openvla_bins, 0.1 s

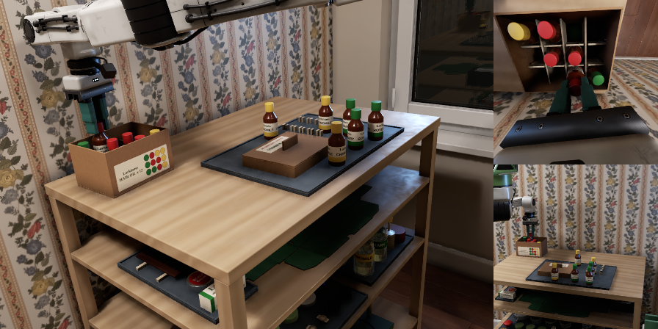R -340 -87 1029, 8 92 38, -48 37 -80, 23. Base. Camera 412, -8 -92 -38

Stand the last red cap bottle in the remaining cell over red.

128 135 130 128 128 128 0 128 128 128
